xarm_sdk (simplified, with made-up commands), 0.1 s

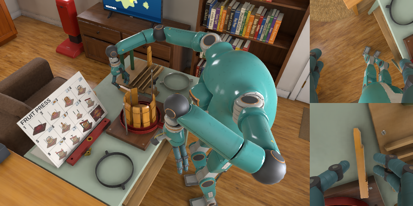R 519 -383 59, -16 9 -98, -79 -60 7, 39, tips 0 -29 145, 12 28 147, -12 28 146. L 359 358 367, 1 -1 -100, 34 -94 1, 126, tips 0 75 145, 12 -74 147, -12 -74 147. Base. Camera 490 851 1129, -10 -69 -71, -99 14 0
right.set_servo_cartesian([518.7, -383.3, 58.9, 176.0, 9.6, -53.4])
right.set_gripper_position(265)
right.move_thumb(0.0, -28.6, 145.3)
right.move_index(11.5, 27.9, 146.5)
right.move_middle(-11.5, 27.6, 146.4)
left.set_servo_cartesian([359.1, 358.3, 367.4, 179.5, -0.3, 20.1])
left.set_gripper_position(850)
left.move_thumb(0.0, 75.1, 145.5)
left.move_index(11.5, -74.0, 146.6)
left.move_middle(-11.5, -74.0, 146.6)
base.move(0.0, 0.0, 0.0)

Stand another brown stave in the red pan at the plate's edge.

right.set_servo_cartesian([518.8, -383.3, 43.5, 176.1, 9.6, -53.5])
right.set_gripper_position(264)
right.move_thumb(0.0, -28.2, 145.3)
right.move_index(11.5, 28.0, 146.5)
right.move_middle(-11.5, 27.1, 146.6)
left.set_servo_cartesian([359.2, 358.3, 367.5, 179.5, -0.3, 20.1])
